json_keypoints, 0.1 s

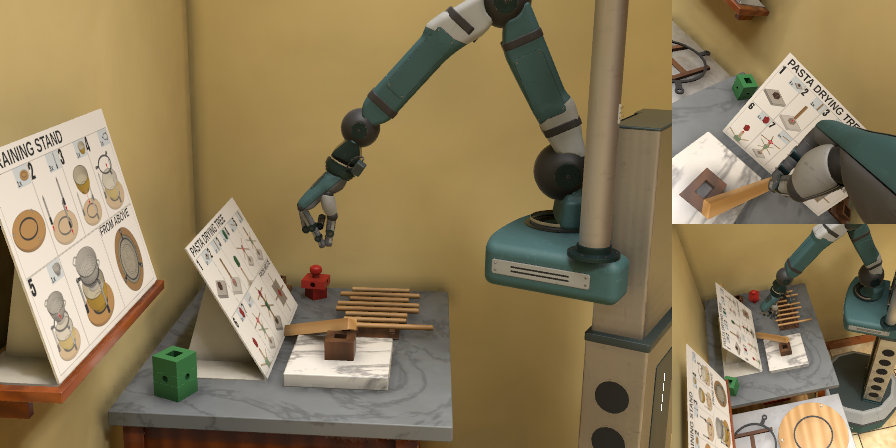R 466 221 249, -18 -9 -98, 88 44 -20, 0, tips 15 41 125, 17 52 126, 6 44 74. Base. Camera -518 1695 754, 53 -81 -26, -84 -54 0
{"arm": {"points": [487.4, 232.0, 366.8, 457.4, 216.9, 251.2, 474.9, 225.7, 247.2], "thumb": [15.2, 40.7, 124.7], "index": [16.6, 52.2, 125.9], "middle": [5.8, 44.0, 73.6]}, "base": [0.0, 0.0, 0.000]}

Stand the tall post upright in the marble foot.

{"arm": {"points": [474.4, 236.0, 352.8, 449.5, 213.6, 236.2, 479.9, 232.4, 231.6], "thumb": [15.2, 21.7, 124.7], "index": [15.6, 72.2, 125.9], "middle": [5.8, 44.0, 74.6]}, "base": [0.3, 0.0, 0.000]}
